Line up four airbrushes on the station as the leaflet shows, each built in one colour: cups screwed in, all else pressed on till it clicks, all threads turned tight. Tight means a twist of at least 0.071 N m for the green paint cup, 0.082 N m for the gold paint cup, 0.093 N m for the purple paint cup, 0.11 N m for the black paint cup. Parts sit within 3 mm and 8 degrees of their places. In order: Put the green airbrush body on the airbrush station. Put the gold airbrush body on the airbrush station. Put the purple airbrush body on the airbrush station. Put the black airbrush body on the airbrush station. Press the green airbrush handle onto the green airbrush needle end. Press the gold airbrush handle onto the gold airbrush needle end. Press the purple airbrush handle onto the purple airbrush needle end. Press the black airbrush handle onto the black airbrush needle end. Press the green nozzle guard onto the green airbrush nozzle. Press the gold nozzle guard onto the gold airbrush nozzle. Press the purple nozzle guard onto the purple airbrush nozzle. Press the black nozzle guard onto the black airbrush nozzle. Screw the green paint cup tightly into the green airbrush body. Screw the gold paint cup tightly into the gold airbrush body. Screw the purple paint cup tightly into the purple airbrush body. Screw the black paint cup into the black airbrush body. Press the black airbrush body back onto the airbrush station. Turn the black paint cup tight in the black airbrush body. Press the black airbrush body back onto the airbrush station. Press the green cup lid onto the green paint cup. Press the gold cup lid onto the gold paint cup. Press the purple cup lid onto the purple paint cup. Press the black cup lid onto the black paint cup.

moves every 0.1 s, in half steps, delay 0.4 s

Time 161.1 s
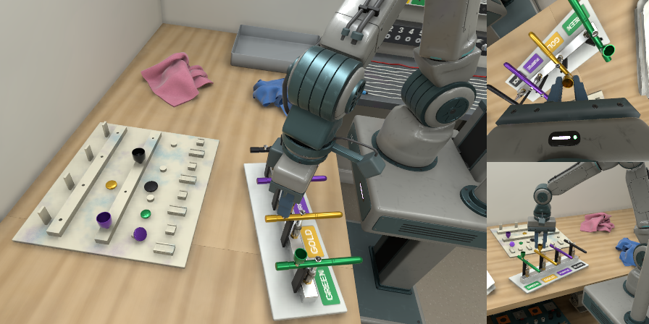C544 R526603330500600501446501416021e574498388

R500500502500598502500
R500500502500598500500
R500500500500598500500
R500500500500598500500
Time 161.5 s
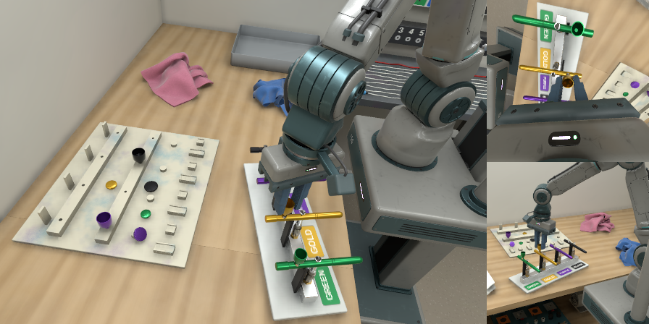C544 R526603330500600501404500470021e576497385

R500500500500596500500
R500500500500596502500
R500500502500598502500
R500500502500598500500
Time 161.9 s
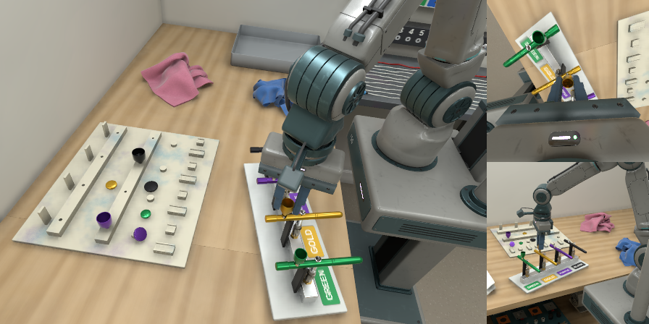C544 R526603330500600501408500539021e579497382

R500500502500598500500
R500500500500596502500
R500500500500596502500
R500500500500598500500
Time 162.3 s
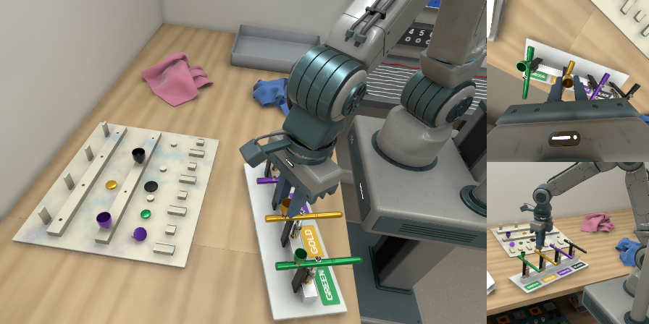C544 R526603330500600501447499585021e581497380

R500500500500598500500
R500500502500598502500
R500500502500598502500
R500500502500598502500
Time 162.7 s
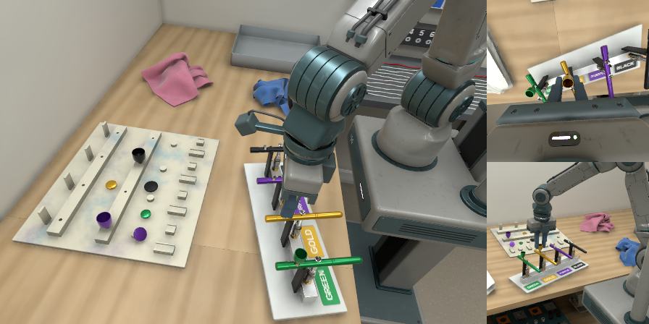C544 R526603330500600501522499598021e583496377

R500500500500596500500
R500500500500596502500
R500500500500598502500
R498500502500598502500
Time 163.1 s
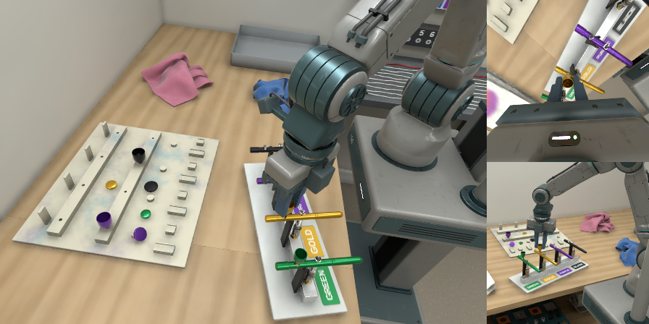C544 R526603330500600501575499567021e584496375

R498500502500596502500
R500500502500596502500
R500500502500598502500
R500502500500586500510
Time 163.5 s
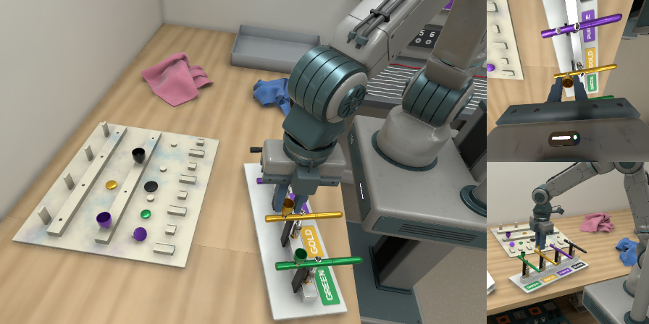C544 R526603330500600502600500494021e586497373

R500500500500552502509
R500498498
hold
hold
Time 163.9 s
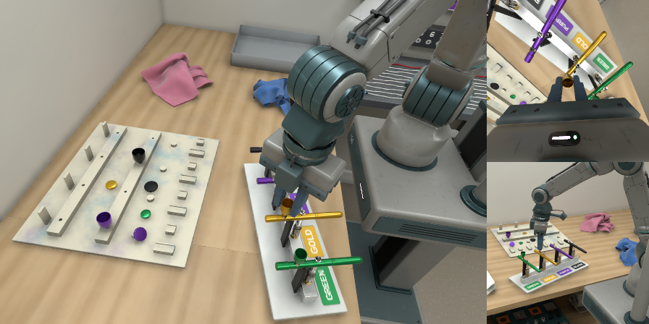C544 R526603330500600501579501438021e588497371

hold
hold
hold
R500500500500488500500
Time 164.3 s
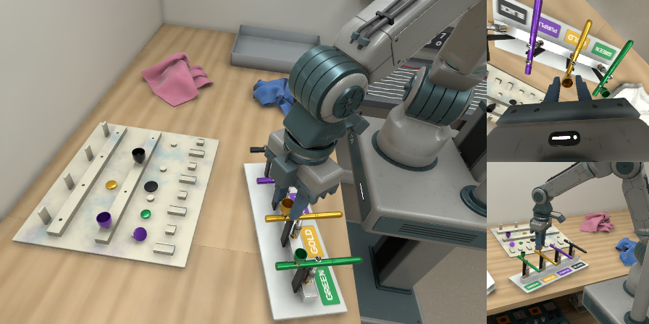C544 R526603330500600501555501417030e592498365

R500500500500454500500
R500500502500420498500
R500500502502404498500
R500500500500402500500
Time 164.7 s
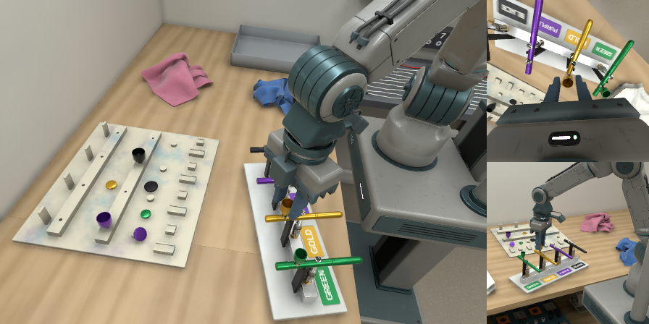C544 R526603330500600501556501417030e592498365

R500500500500404500500
R500500502500404500500
R500500500500402500500
R500500500500402498500
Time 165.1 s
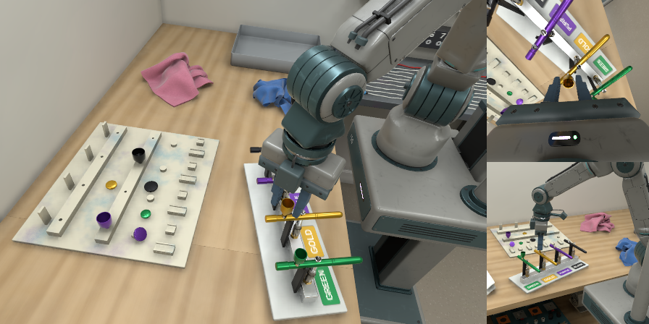C544 R526603330500600502588501452030e590497367

R500500500502402498500
R500500500502404500500
R500500500500404500500
R500500502500402500500
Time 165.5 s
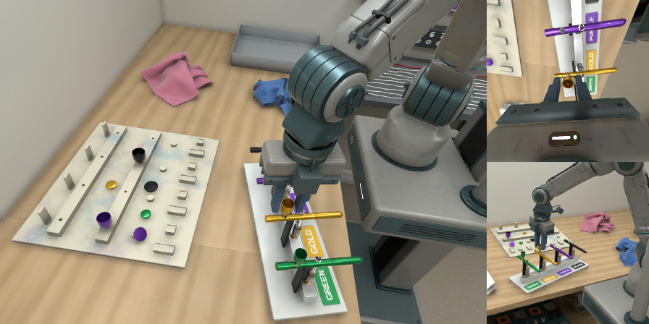C544 R526603330499600501598500519030e588497370

R500500502500402500500
R502500500500402498500
R500498500500404498500
R500500500500404500500
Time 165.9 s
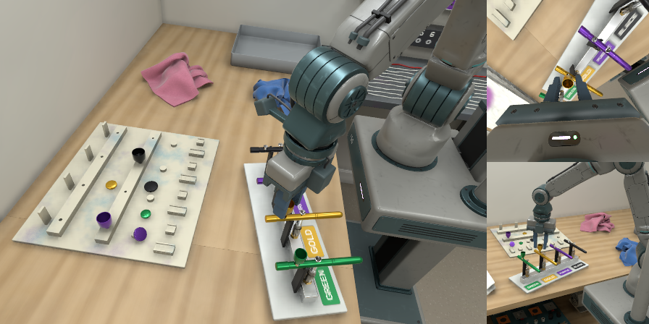C544 R526603330499600501563499578030e586497373

R500500500500402500500
R502500500500402500500
R500500500502402498500
R500500500502404498500
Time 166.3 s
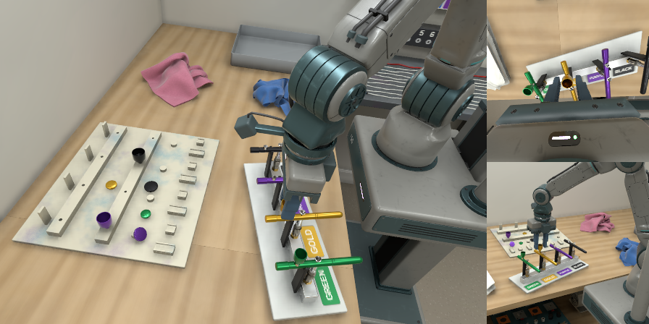C544 R526603330500600501498499600030e584496375

R500500502500404500500
R500500502500402500500
R500500500500402500500
R500500500500402498500
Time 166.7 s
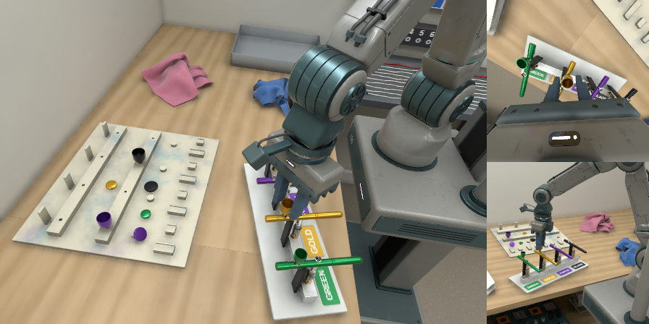C544 R526603330500600501434499575030e583496378

R500500500500404498500
R500500502500404500500
R502500500500402500500
R502500502500402500500
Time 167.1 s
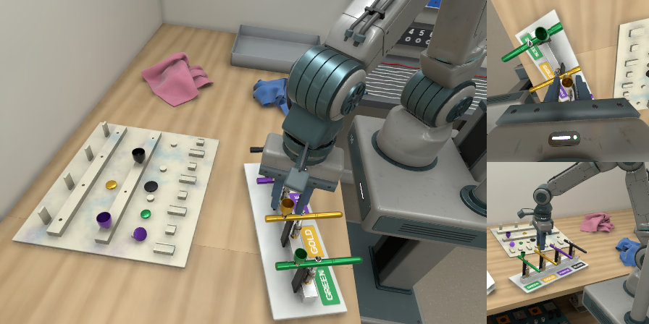C544 R526603330500600501401500515030e580497380

R500500500500402500500
R500502500500402500500
R500500500500404498500
R500500502500404498500
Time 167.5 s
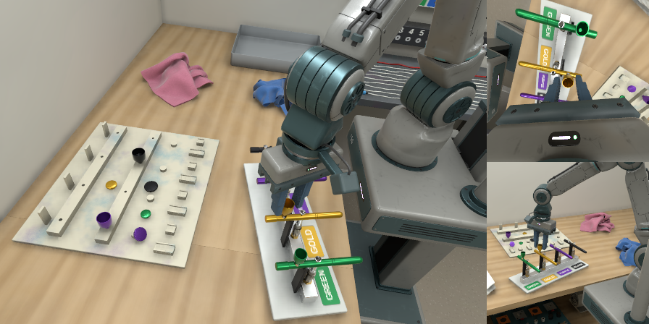C544 R526603330500600501410501456030e578497383

R500500500500402500500
R500500500500402500500
R500500500500404500500
R500500502500404500500
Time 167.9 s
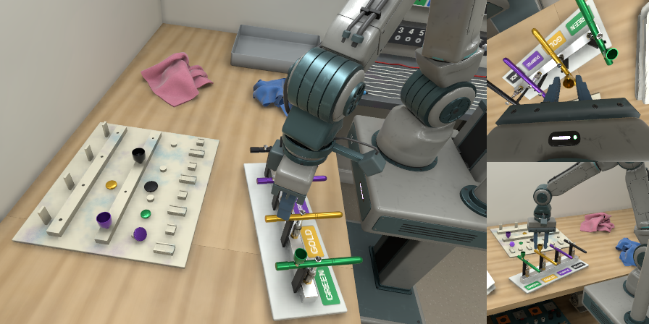C544 R526603331500600501469502405030e575498385

R500500502500420500500
R500500500500456500500
R500500500500488500480
hold
